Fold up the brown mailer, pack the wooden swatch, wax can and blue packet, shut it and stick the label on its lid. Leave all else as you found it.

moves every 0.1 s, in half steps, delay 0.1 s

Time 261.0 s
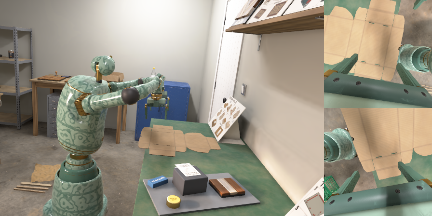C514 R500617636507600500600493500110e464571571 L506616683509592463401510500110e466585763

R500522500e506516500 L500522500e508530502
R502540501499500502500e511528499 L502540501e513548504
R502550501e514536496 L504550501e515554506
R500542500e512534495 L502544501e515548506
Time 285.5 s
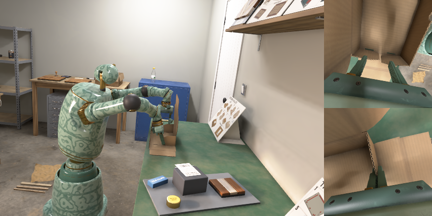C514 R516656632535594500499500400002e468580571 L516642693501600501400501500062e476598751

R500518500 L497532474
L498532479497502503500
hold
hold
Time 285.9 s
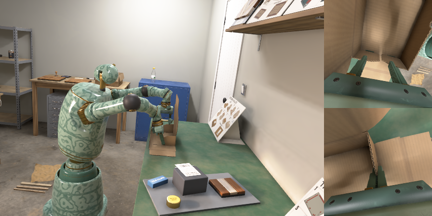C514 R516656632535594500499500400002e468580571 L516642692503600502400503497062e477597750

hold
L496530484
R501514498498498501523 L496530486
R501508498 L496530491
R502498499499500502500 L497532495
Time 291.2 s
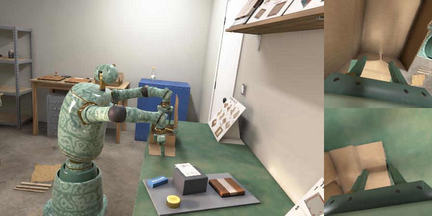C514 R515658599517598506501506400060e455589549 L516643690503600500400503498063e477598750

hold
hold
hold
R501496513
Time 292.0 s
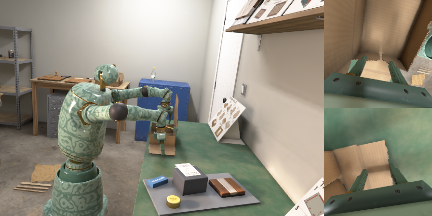C514 R515653600517598505502505400063e455586550 L516643690503600500400503498063e477598750

R501458540
R503462551504500499507
R503472551
R504488501504500501500
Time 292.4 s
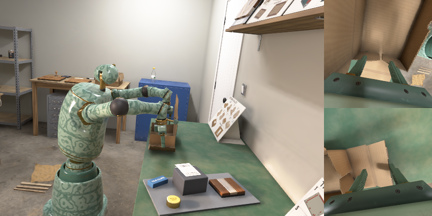C514 R515644606517598504502503400063e456580554 L516643690503600500400503498063e477598750

R505504445499498502490
R504506418498500501460
R504504426500500500460
R503512443500500500477
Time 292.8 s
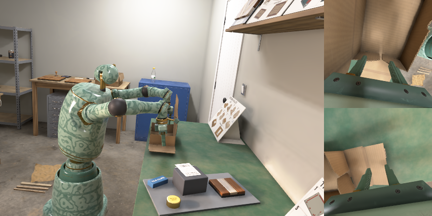C514 R515643596517599503502503400013e451584547 L516643690503600500400503498063e477598750

R503528459
R501550480e495518488
R501564496
R501540513
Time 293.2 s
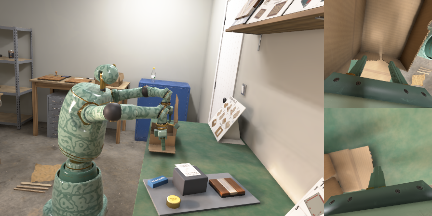C514 R515651588517598504502503400000e449589544 L516643690503600500400503498063e477598750

R502504523
R504470532
R504454538500500500512
R503460549
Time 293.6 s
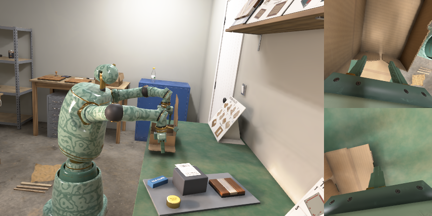C514 R515650592517599503502502400000e451585547 L516643690503600500400503498063e477598750

R502476552502500501528
R500494544504498499500
R503494528507498498514
R503482519510500494500
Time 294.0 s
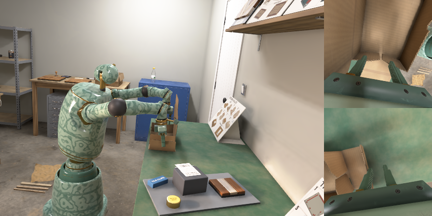C514 R515645601518598504502504400042e453583550 L516643690503600500400503498063e477598750

R502470521512500493513
R502464530517500492500
R501466540519502491510
R502474552522502489500
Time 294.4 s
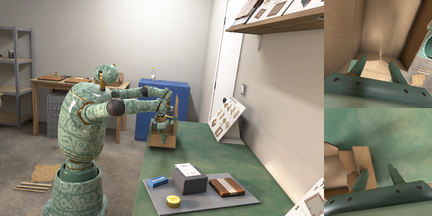C514 R515638606524596514502514401065e451582548 L516643690503600500400503498063e477598750

R501484556521502491500
R502494538514500496500
R502498515507500498500
hold
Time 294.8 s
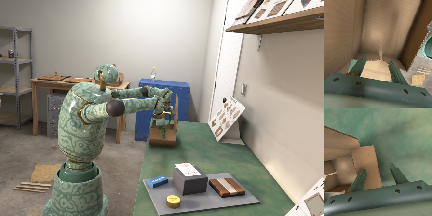C514 R515634615529592525502525403065e451583548 L516643690503600500400503498063e477598750

hold
hold
R502508536513500497504e503500503
R502512569526502495500e512514503
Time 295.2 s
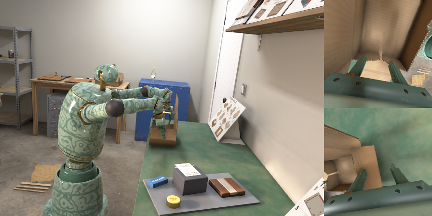C514 R515634615530592526502527404065e451583548 L516643690503600500400503498063e477598750

R501518571533502495500e509524496
R500524558530502496491e508528494
R500520554514502494500
R502514554494504490500
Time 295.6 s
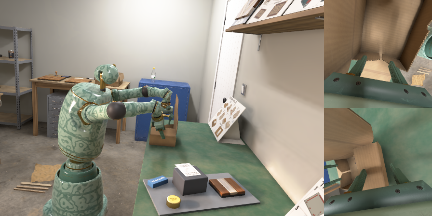C514 R514638629534583544501546411060e454587549 L516643690503600500400503498063e477598750

R501516540478504488500
R502526517468504487493 L499530504500500506506
R501532502463504490500 L499526502
R503534497463502492487 L499524502
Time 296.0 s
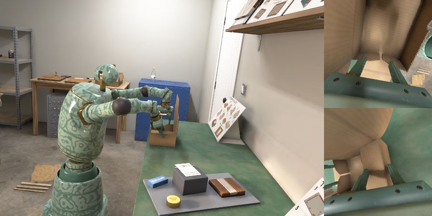C514 R514642635543586528502530405053e459579559 L516642690502600500400502498066e477598750

R503532490462500494500 L499520502
R503536490468500497490 L499516502
R504532485473500499490
R502534484481500501477 L501516502
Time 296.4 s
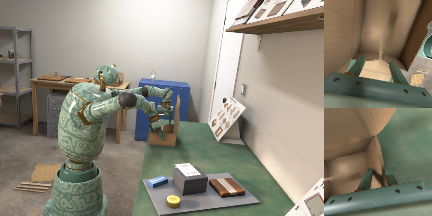C514 R514648633547588505502505400031e464575569 L516642690501600500400501498068e477597750

R501528482489500501500
R500528485496500501490
R500526492498500501493
R502518494497500503494
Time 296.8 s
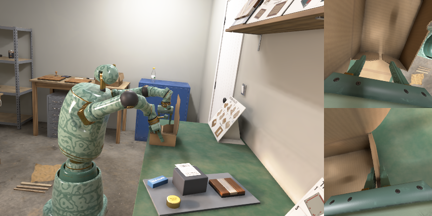C514 R514652631548588500502499400012e465576569 L516642690501600500400501498068e477598750

R502510494497500503488
hold
hold
hold
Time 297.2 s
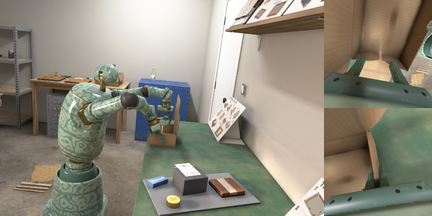C514 R514653631547588501502500400009e464576569 L516642690501600500400501498068e477598750

R502516492495500503507
R503522490
R503530490496500501507
R503534490
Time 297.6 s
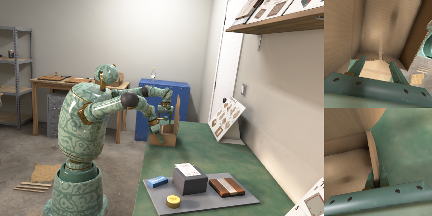C514 R514654631547588501502500400010e465578569 L516642690501600500400501499068e477598750

R503534490497500503507
R503540490
R503538490496500499500
R505534491497500497507
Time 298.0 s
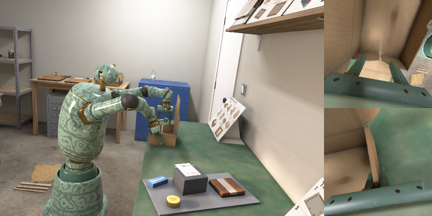C514 R514656630546589500502500400010e466578569 L516642690501600500400501499068e477598750

hold
hold
R506526493 L498490499
R506522493 L493470504499496502492
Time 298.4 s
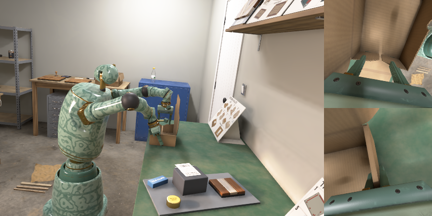C514 R514657630545589500502499400010e466578569 L516641691500600500400500499069e477597750

R506520493 L480466528497474495500
L468478555496448491500
L471490569494436490500
L481494569494432492500
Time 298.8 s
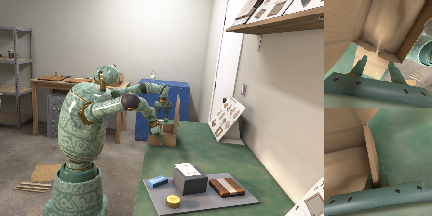C514 R514657630545589500502499400010e466578569 L510636700507600498405506468060e470591762

L492498558491432495500
L501500548490434499500e469502543
L509502544489434501500e473504536
L513504543490434499500
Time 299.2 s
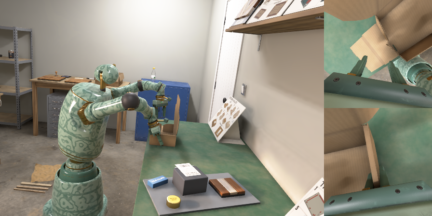C514 R514657630545589500502499400010e466578569 L509636712511599495433504426060e463591772

L515506542490434499500
L515504542490436499500
L516506540490434499500
L514512533490438499500
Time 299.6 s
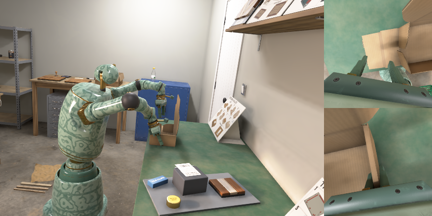C514 R514657630545589500502499400010e466578569 L512637721515599493476497403060e457590778

L512532530492450498500
L511556526494466498500
L509582513496484499500
L504594499
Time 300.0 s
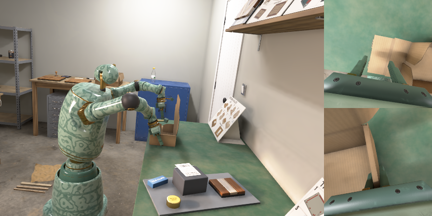C514 R514657630545589500502499400010e466578569 L514648726518598493503492400060e455596782

L502574494
L502544494
L501524496500500500500
L501516496
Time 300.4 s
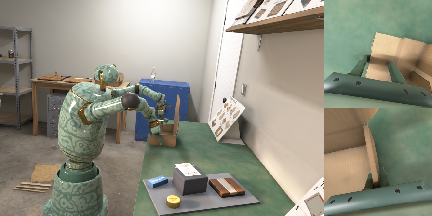C514 R514657630545589500502499400010e466578569 L514658725518598493503493400060e456601782

L500514492
L502514484
L502514478
L501514473
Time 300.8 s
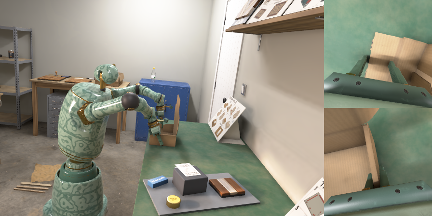C514 R514657630545589500502499400010e466578569 L514659725518598496503495400063e458600781

L501514475
hold
hold
L501510482
L502506478
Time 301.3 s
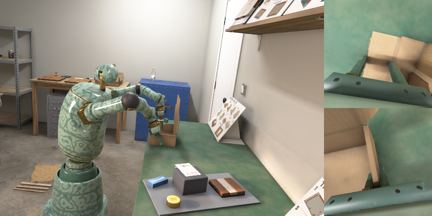C514 R514657630545589500502499400010e466578569 L514659723518598497503496400063e459600780

hold
L501506480493502502507
hold
hold
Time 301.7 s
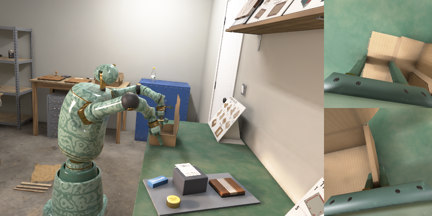C514 R514657630545589500502499400010e466578569 L514659723517598497503496400064e459600779

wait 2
L501496482
L501486482
L501472480494500500500
L501462475
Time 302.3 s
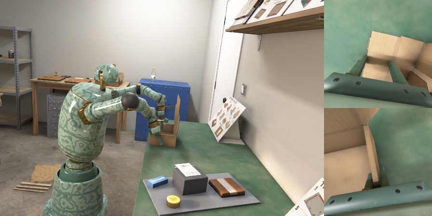C514 R514657630545589500502499400010e465578568 L514657722517598496502495400064e459599779

L499458466
L499458458
L500464446
L500472446
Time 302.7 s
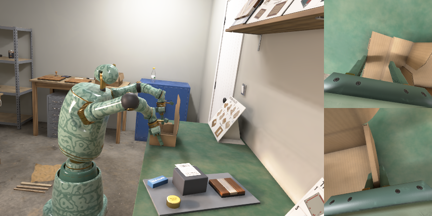C514 R514656630545589500502499400010e465578568 L514647718518598497503496400064e461593775

L500490494496500501500
L500508552498500501490
L500510581500500500460
L500504575500500500460
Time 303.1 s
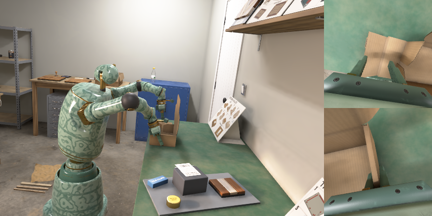C514 R514656630545589500502499400010e465578569 L514645722517598496503496400041e457594779

L501512556500500500475
L501526542
L502550523
L503564505
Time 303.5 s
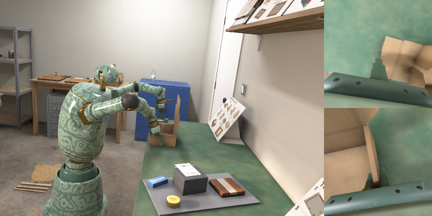C514 R514656630545589500502499400010e465578569 L514649733518598496503496400000e452598785

L502540486
L501504475
L502470469e516476481
L502456461499500502512e517464478
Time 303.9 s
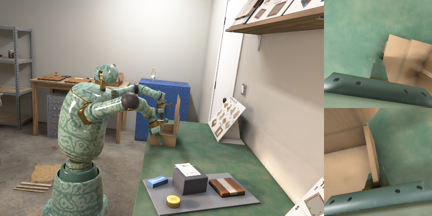C514 R514656630545589500502499400010e465578569 L514654731518598497503497400000e454598783

L503460453
L501476451498500499528
L502492461497500497500
L503490476495500496514
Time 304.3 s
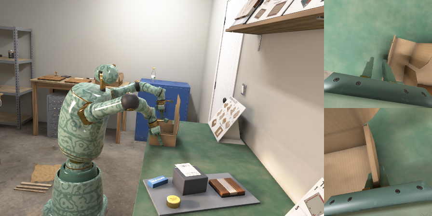C514 R514656630545589500502499400010e465578569 L514646722518598497502496400030e458593778

L503482482491500495500
L504470478488498492513
L502464469484498491500
L502466461482498491510
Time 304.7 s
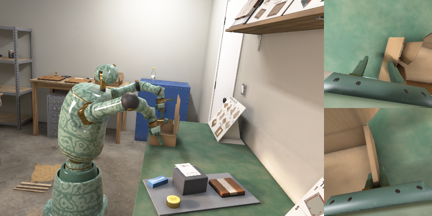C514 R514656630545589500502499400010e465578569 L514641718523597490503489401056e457592779

L503474451478498490500
L502482447478498490500
L503492466486500492500
L502498486
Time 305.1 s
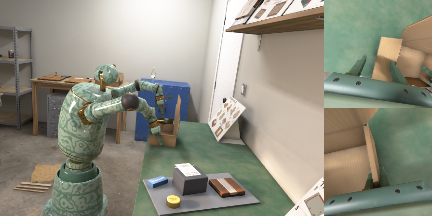C514 R514656630545589500502499400010e465578569 L514636708530593477503475403065e457593779

hold
L502502499499500502500
hold
hold
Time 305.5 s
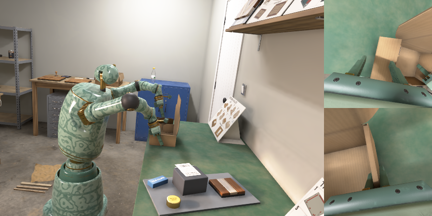C514 R514656630545589500502499400010e465578569 L514636707531592476502474404065e457593779

L503508468487498496504
L503512437473498493500
L502520432467498493500
L503522443471498494491
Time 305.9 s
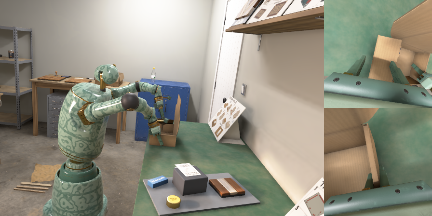C514 R514656630545589500502499400010e465578569 L514637699534587465502462408069e459597779

L502518447485498494500
L502512447505496491500
L500518463522496489500
L500528485534496489492
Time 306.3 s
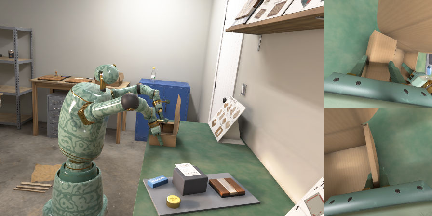C514 R514656630545589500502499400010e466578569 L515641687541583462502457410061e464597773

L502532501538496490500
L501536502537498494487
L504536509535500495500
L502540509532500498490
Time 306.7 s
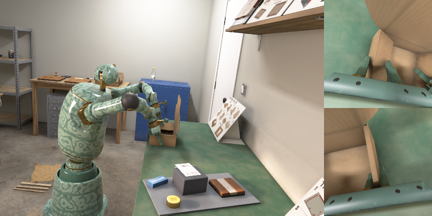C514 R514656630545589500502499400010e466578569 L514646688547587486503483401041e469591763

L502538515527500501483
L502536515520500503477
L502538515510500503500
L501536511501500502491
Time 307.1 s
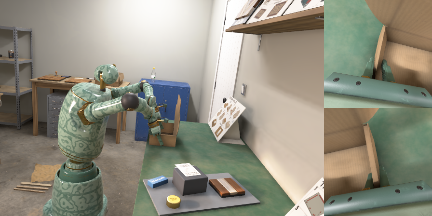C514 R514656630545589500502499400010e466579569 L514651691548588502503501400015e471590758

L502532507501500502493
L503520505501498502489
hold
hold
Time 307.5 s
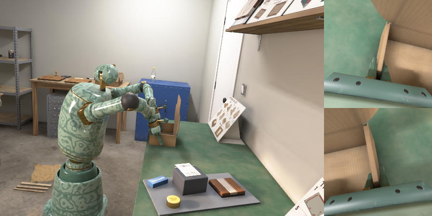C514 R514656630545589500502499400010e466579569 L514653692548588502502501400009e471591759

hold
L503524503501498504507
L503532505
L503536505501500502507
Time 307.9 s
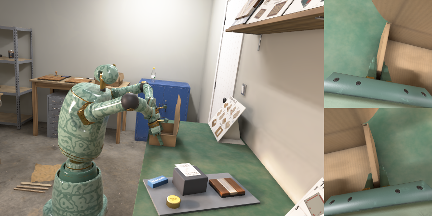C514 R514656630545589500502499400010e466578569 L514655692548588502502501400009e472592759

L503536505
L502538507
L504542507
L507540506
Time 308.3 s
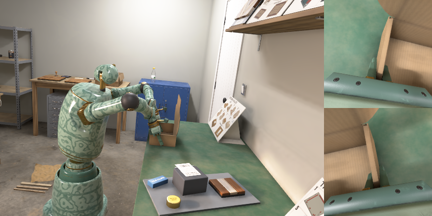C514 R514656630545589500502499400010e466579569 L514657692545589502503500400010e472593759

L507536506502500494507
hold
hold
hold
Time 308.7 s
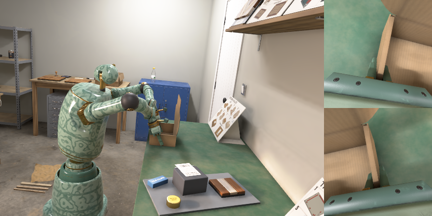C514 R514656630545589500502499400010e466579569 L514658692544590502503500400010e472593759

hold
R502510499499500498490 L506518502501500496490
R503502497500500500500 L505504497501500498500
R512498487498500499500 L514500485
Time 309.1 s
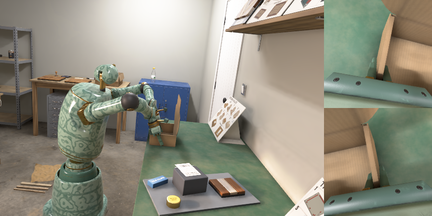C514 R514657630544590501501500400009e465579568 L513658692543590502502501400009e472593759

R522498473498500499500 L528500473499500498500
R533500457498502499500 L539500457
R542500445 L548500445499502498500
R549502437498502501500 L557500437
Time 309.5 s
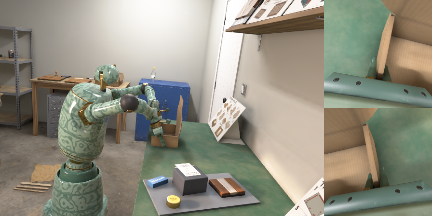C514 R520656623545589500500500400009e463581563 L520657685544590501501500400009e476594750

R552502433498502501500e490516475 L560500434
R549502435e491514479 L557500435499500498500
R546500440498502499500 L552500440499500496500
R536502452 L542502452
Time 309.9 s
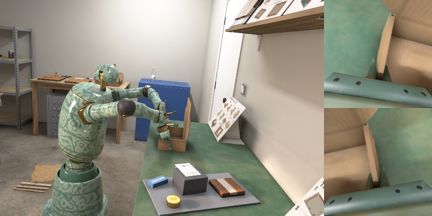C514 R531656609545589500499500400009e461585557 L532657672543590500499500400009e480597735

R526502466498502501500 L530500467501500498500
R513502483 L517500484
R504500495498500499525 L505500495499498496525
hold
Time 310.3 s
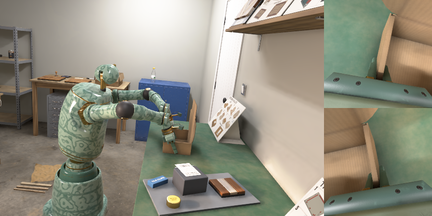C514 R535656603544590499498500400009e461587556 L538657666543590500499501400014e481599729

hold
hold
R500496500 L500498500
R502462501 L500464500
